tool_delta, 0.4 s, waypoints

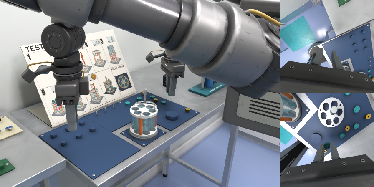R 120 422 948, 0 100 0, -31 0 95, 20. L -163 347 588, 0 100 0, -14 0 99, 29. Base. Camera 492, 0 42 91, 100 -1 0

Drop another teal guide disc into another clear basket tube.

R569427439500500484496 L500500500500500500500 B500500500
